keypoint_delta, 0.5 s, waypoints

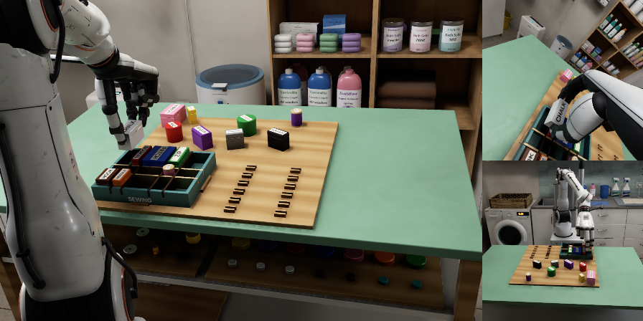R -287 444 1023, 1 100 2, 23 -2 97, 64, tips 21 22 177, 34 107 178, 9 107 178, -14 59 80, -31 60 73. Base. Camera 559, -4 47 88, 100 8 0

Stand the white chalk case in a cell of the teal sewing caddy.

R490501493502499513500501483t501516498i499491499m500491498r499502499l500500500 B500500500
